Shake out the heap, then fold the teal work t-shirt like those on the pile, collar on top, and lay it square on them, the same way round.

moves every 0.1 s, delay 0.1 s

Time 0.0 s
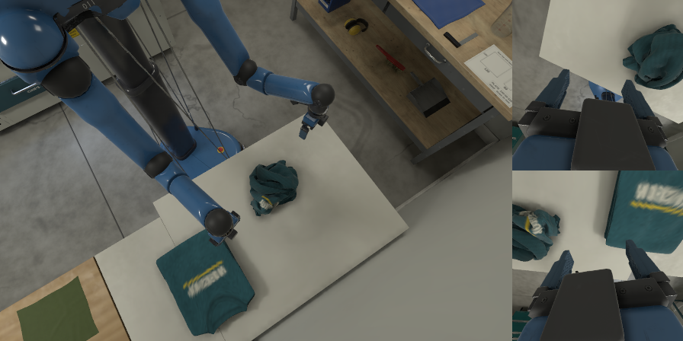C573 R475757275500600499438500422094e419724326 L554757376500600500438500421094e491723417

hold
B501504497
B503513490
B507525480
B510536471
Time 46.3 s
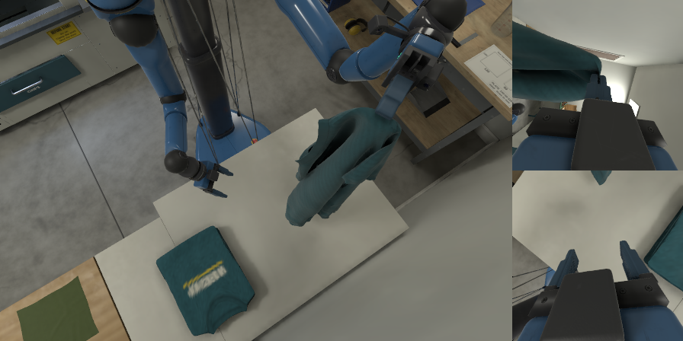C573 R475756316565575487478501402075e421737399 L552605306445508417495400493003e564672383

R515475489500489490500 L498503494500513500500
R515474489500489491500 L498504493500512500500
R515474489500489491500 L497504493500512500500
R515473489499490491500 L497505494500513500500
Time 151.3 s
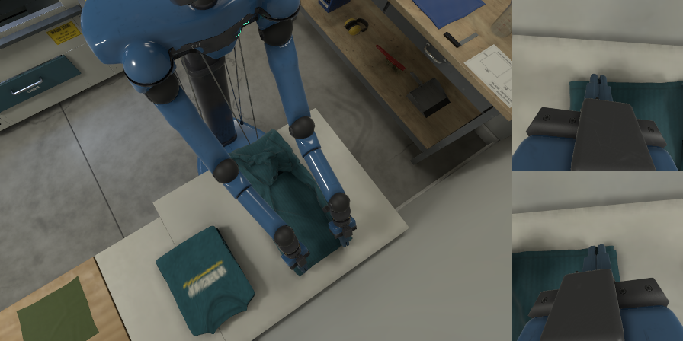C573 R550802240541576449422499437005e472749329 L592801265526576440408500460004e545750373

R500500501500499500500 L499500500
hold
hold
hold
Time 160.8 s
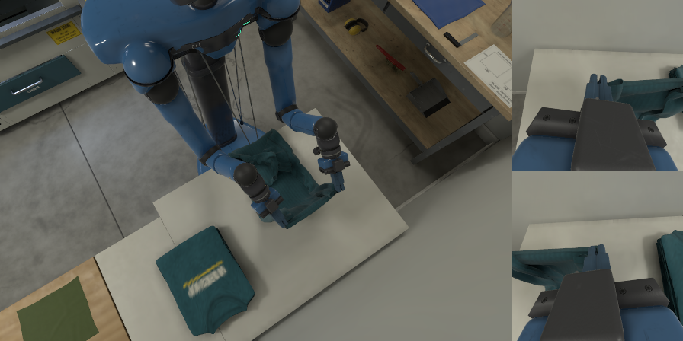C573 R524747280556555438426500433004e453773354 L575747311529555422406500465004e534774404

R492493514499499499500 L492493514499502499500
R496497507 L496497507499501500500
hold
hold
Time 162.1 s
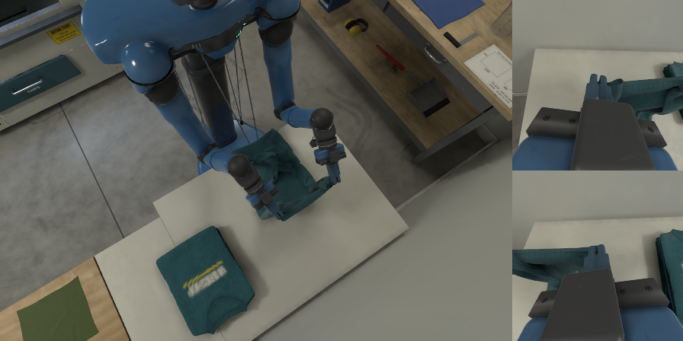C573 R521745285558553438427500431004e450775357 L573744316528553420406500466004e533776407

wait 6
B499500500
B490500500
B476500500
B462500500
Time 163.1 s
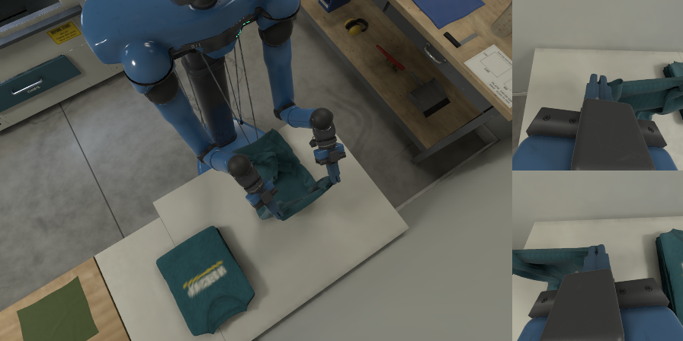C573 R520745287558554439427500431004e448775361 L572745317528554420406500466004e530776412

B452500500
B445500500
B442500500
B444500500
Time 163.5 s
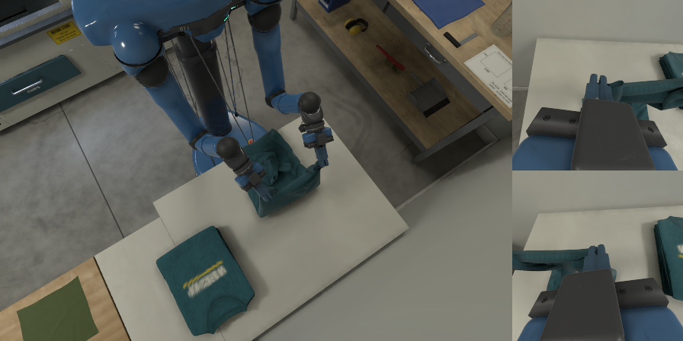C573 R510744304558553438427500431004e439775375 L561744335528553420406500466004e522776426

B451500500
B461500500
B474500500
B488500500
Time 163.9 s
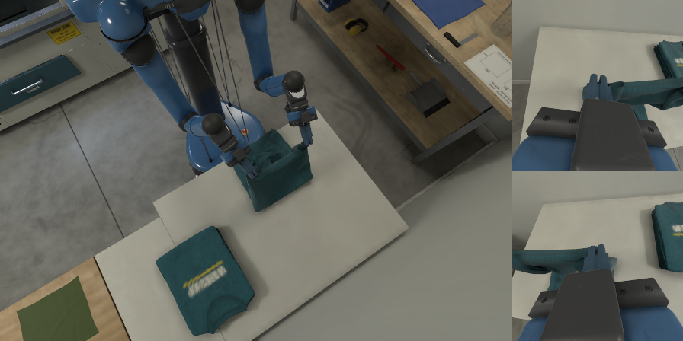C573 R497744325558553438427500431004e426775396 L548744356528553420406500466004e509776447

hold
hold
hold
hold
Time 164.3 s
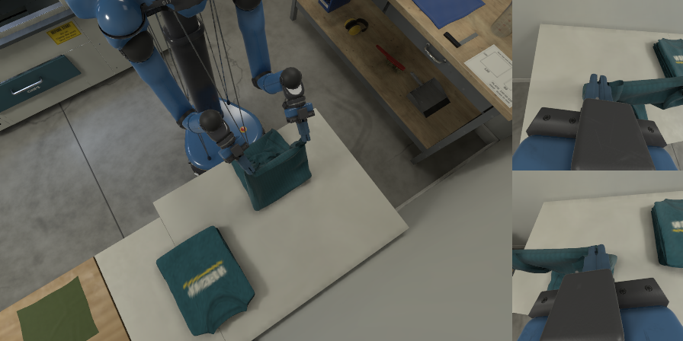C573 R497745325558553438427500431004e426775397 L549745355528553420406500466004e509776447

hold
hold
hold
hold
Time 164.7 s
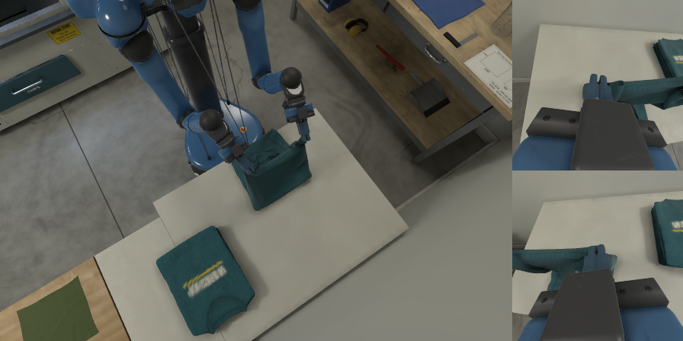C573 R496744326558553438427500431004e426775397 L548744357528553420406500466004e508776447

hold
hold
hold
hold
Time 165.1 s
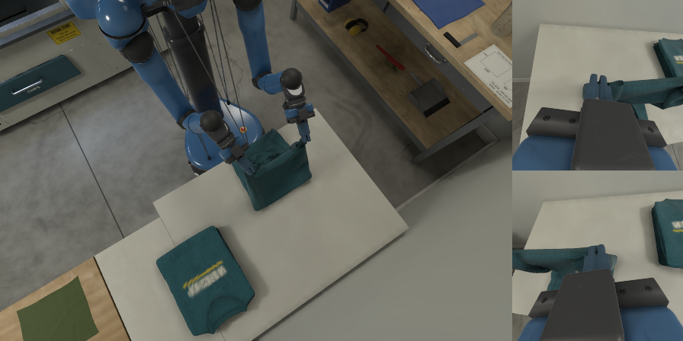C573 R497745325558553438427500431004e426775397 L548744356528553420406500466004e509776447

hold
hold
R497503505499500499500 L497503505499500500500
R493506511498499498500 L493506511498501499500
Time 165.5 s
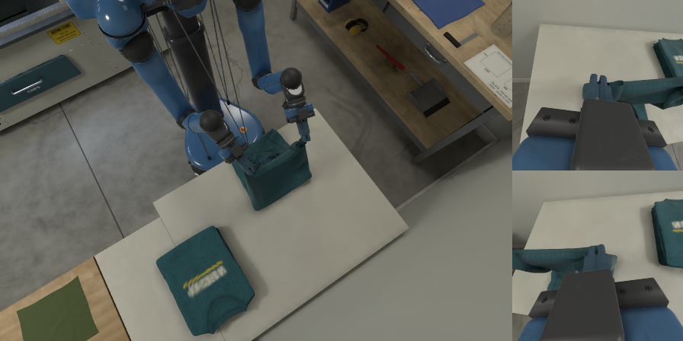C573 R497744325558553438427500431004e426775397 L548744356528553420406500466004e509776447

R489509517497499498500 L489509518497502498500
R487512521497499497500 L487511523495502498500
R486514523497499496500 L487514523495501499500
R487515523497498496500 L487516522495501499500
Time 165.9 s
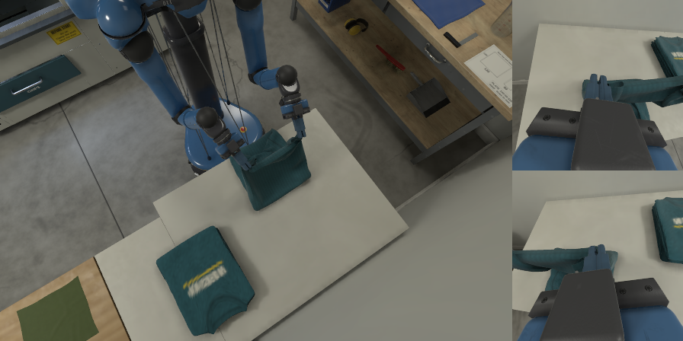C573 R492750333561548437428500431004e414780409 L543749364528548417405500468004e500781463

R488517521496498497500 L487517521495502498500
R488519520496499497500 L488518520495502498500
R488519519496499496500 L488519520495502498500
R488519519496499496500 L488520520495501498500
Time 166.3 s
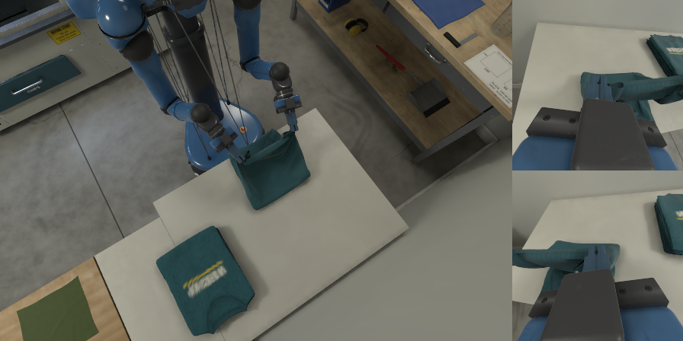C573 R486757342565541436429500429004e398782423 L538757374527541413404500470004e490782483

R488521519497499496500 L489521519495501499500
R489522518497498496500 L489522518495501499500
R490523517496498496500 L490523517495501498500
R490523516496499496500 L490523516496501498500
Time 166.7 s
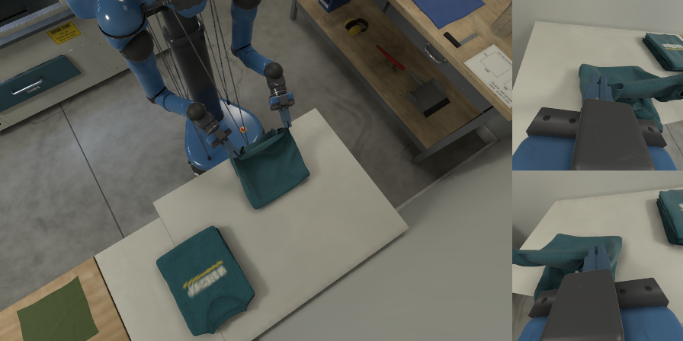C573 R481767351568533435431500428004e382779436 L533767382527533409404500472004e479778501

R490524516497499497500 L490524515496501499500
R491524515497499497500 L490525514495502499500
R492525514496499496500 L491525514495502498500
R492526513496499496500 L492525513495501498500
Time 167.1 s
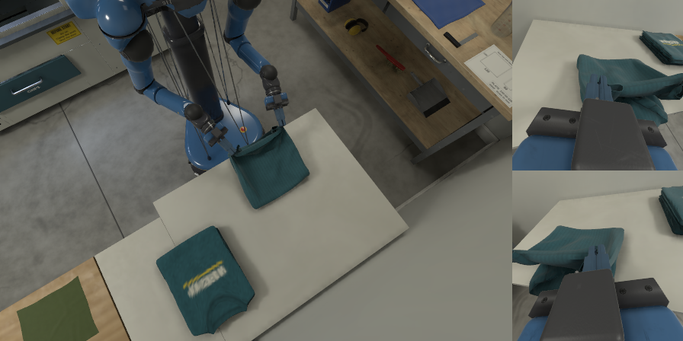C573 R477777357571526434432500427004e370774443 L529778389525526407403500474004e471772512

R492527512497499497500 L492526512495501499500
R493526511497499497500 L493526511496502499500
R495522509498498497500 L495522509497502499500
R496518507498498498500 L496517507497501499500
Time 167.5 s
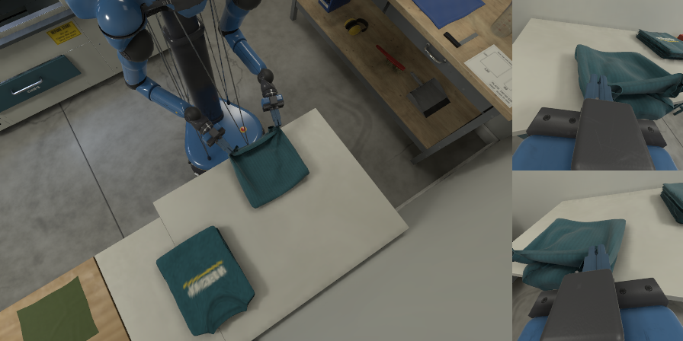C573 R474788362572520434433500426004e365771445 L526788394524520405403500475004e467769516

R496516506498499498500 L497516505497501499500
R497514505 L497515505
R498513504499500498500 L497512504498501500500
R499511504498500498500 L498510503498501500500
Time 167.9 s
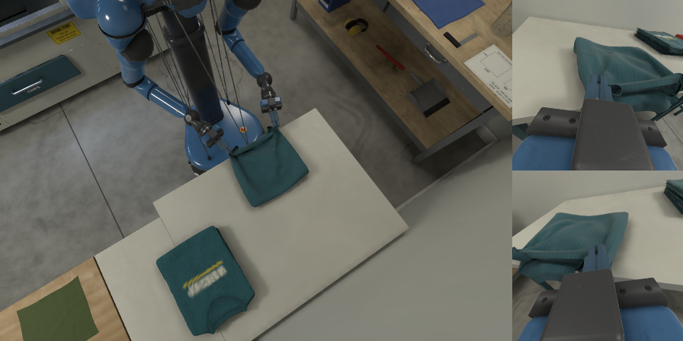C573 R472795365574516435434500425004e363770446 L524795396523516404403500476004e465768516

R499507503499499499500 L499506502
hold
hold
R500499500
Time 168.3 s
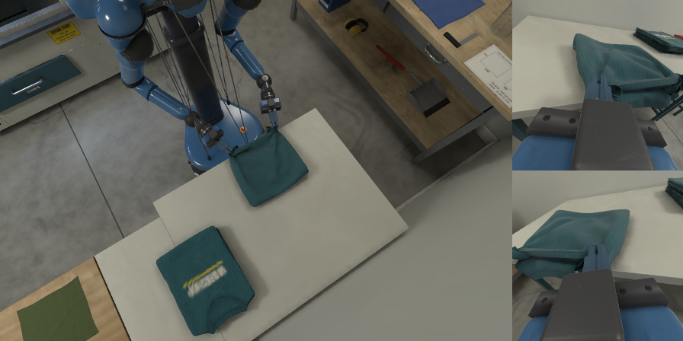C573 R472798366575514436435500424004e363770445 L524798397523514404403500477004e464768515

hold
hold
L499500500
hold
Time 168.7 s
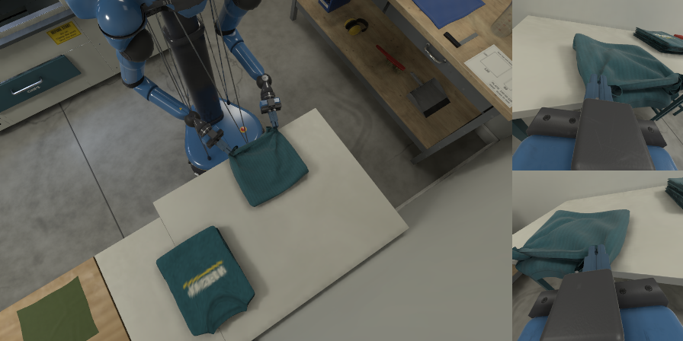C573 R472798366575514436435500424004e363770445 L524798397523514404403500477004e464768515

hold
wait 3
R500502500 L500502500
R500504500499500499500 L501504501499501499500
R500505500498500498500 L501506501498501499500
